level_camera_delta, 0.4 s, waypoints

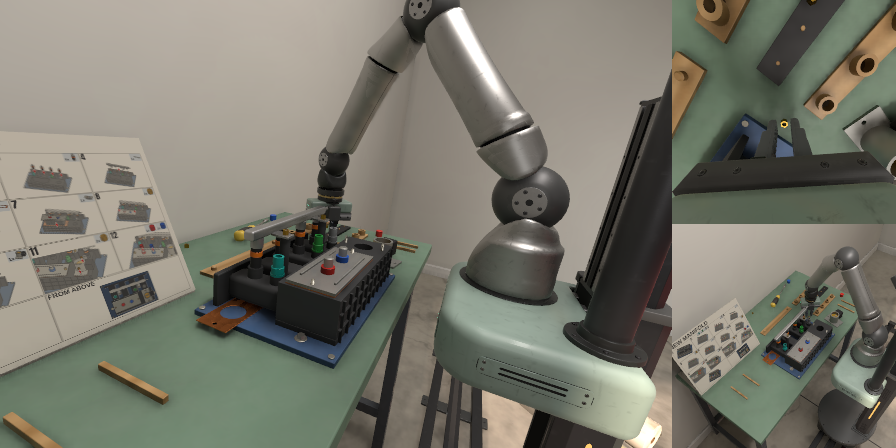R 3 281 833, 1 100 0, 94 -1 35, 18. Base. Camera 311, 3 26 97, 99 -12 0

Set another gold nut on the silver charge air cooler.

R500517500500500500500
